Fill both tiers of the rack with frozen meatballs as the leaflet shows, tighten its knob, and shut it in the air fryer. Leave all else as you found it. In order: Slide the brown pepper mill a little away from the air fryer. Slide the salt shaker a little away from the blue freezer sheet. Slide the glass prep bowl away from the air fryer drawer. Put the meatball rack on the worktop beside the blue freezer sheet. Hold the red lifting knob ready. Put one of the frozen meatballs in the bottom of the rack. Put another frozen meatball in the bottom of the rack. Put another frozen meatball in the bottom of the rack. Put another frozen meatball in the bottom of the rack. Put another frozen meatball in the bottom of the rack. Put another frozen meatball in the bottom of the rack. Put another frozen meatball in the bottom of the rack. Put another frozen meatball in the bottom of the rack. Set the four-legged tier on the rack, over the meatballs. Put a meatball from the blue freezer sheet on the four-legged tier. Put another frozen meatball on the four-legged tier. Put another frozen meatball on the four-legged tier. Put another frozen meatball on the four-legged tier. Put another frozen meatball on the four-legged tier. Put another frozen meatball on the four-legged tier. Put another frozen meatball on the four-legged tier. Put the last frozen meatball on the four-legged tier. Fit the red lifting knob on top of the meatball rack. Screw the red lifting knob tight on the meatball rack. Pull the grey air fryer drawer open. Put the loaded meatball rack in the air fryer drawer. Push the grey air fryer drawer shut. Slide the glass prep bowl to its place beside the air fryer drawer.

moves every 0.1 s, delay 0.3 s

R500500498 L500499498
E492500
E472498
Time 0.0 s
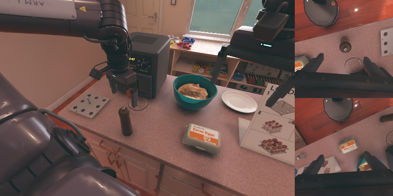C542 R556552308500600500425500567110e557492229 L479589344500600500425500566110e418506300 E542542

E442497
E410495
E382493
E361492
E349491
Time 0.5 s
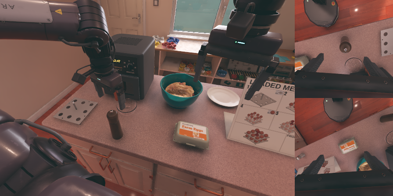C542 R543552316500600500416500555110e556492238 L462590339501600500416501554110e408507286 E533541

E347491
E355492
E373493
E399494
E431496
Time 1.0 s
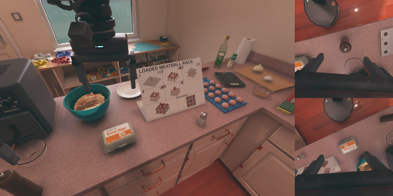C539 R470553319500600500402500481110e533493271 L395591278501600500402501480110e394508203 E489539

hold
hold
hold
hold
hold
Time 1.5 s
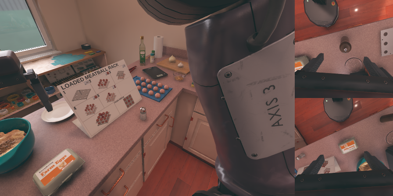C538 R433554295500600500420500440110e511494280 L384591226500600500420501439110e415508158 E463537

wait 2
R509507509500496500496 L501500499501510501500
R516515520500491500490 L501501499502522502494
R522521530500488501500 L503502500502531502500
R526525535500486501484 L503502500502536502490
R527527536500485500500 L502502500502538503500
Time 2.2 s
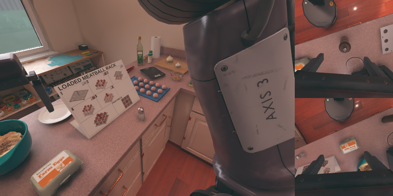C538 R435556297501600500423501436110e512494283 L383592225500600501415501448110e416509157 E463537

R526526535500485500493e519504522 L501502499503538503494e507498496
R525526535500485500500 L501503498503538502500e504502495
R526526535500485500492e516510524 L502502498502538503495e496510492
R526527536500485500500e514512525 L502502499502538504500
R526527537501485500493e514512523 L501503499502538504495
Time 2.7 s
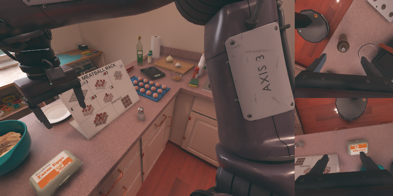C538 R447571316500600500444500417087e524496299 L383593225498600507401497514096e419509153 E463537

R526527536501485500500e513515523 L502503499502539505500
R527527536500485500500e513518524 L503502499502539506497
R526527536500485500500e512520524 L502502498502538506500e503503495
R526526536501485500500e511519520 L501502498502538506500e497510493
R526527536501485500500e511520519 L501503499502538506500
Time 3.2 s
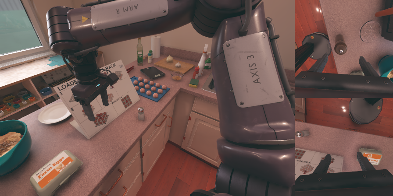C538 R461586336500600500470500405072e533502312 L384595224498599513437489577083e420511149 E463537

R525526535500485500497e511522519 L501503499502537507500
R526527536500485500500e509522517 L502502499502537508500
R526527536500485500500e508522515 L502501499502538509500e501506494
R526527536501485500500e507522515 L502502498501538509500e497510493
R525526536501485500500e506524514 L501503498501537509500
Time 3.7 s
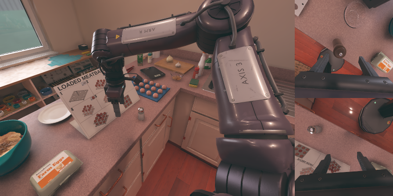C538 R474601357500600499499499400072e541513324 L384597224497598519506481598083e423513146 E463537

R525526535500485500500e504525513 L501503499501537509500
R525526535500485500500e502524511 L501502499501537510500e502505495
R522523530501487501500e500522510 L502502498501537510500e499511492
R517517523501490500500e499518507 L502503498501537510500
R509508512501495500500 L501502498501532509500
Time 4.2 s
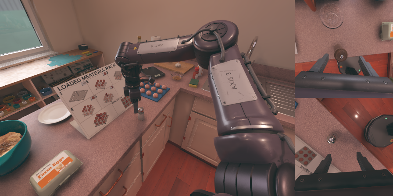C538 R488616377500600499528499404069e545526332 L383599223495597524572487568083e425515142 E463537

L501501498501525507500
L501501498501514503500
hold
hold
R501500499
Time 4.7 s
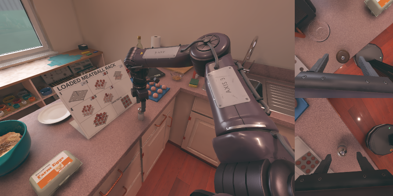C538 R493623385500600500539500408069e545533334 L384600223495596529598500517083e427517139 E463537

hold
hold
L502499498
R502498498
L502499499
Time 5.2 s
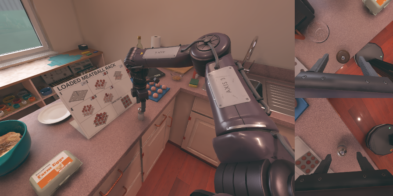C538 R493623385500600500539500408069e545533334 L384600223496596529599499516083e427517139 E463537

R501499499
L501499499
hold
R501504501 L500504499500500501500
R501513504e495513504 L499513500
R501521505e494519506 L499521501
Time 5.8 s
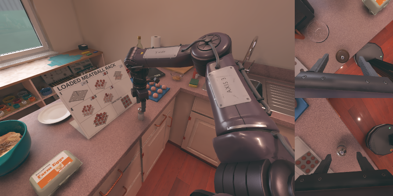C538 R493623385500600500539500408069e546533334 L384600223496596529599499516083e428517139 E463537

R502525503e496517505 L499524501
R501525501e497518505 L500524500
R501523499e498517504 L501523498
R502516498e497513503 L502516498
R502507499e497506501 L502507498
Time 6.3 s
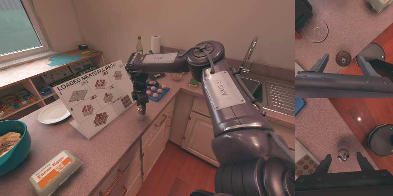C538 R493631387500600500539500408069e544539336 L383608223495596529599500516083e424519140 E463537

R501501499
hold
R501499499500499500464 L500499499500500501460
R501499499 L500499500500500500460
L501499500500500500460
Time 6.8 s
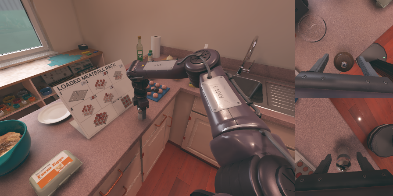C538 R494638387500600500539500408069e544543337 L383615223495596529599500516083e421520141 E463537

hold
L501499499501500500467
hold
hold
hold
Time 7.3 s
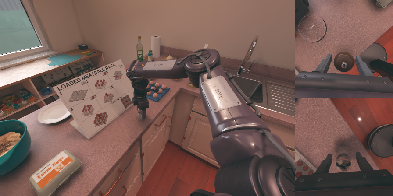C538 R493638387500600500540500408058e544543337 L383615223495596529599500516059e421520141 E463537

R499497497 L504497500500500500492
R496494492 L508493501
R493492487 L514492503
R491495482 L519495505
R491500482 L519500505
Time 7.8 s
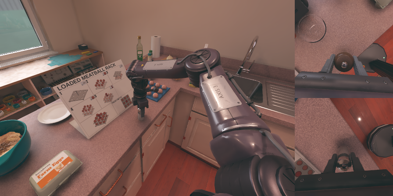C538 R493637386500600500540500408037e544543337 L384615223495595529599500516047e421520140 E463537

R493505486 L514504504
R495505492 L508505503
R498502496
hold
R502499499
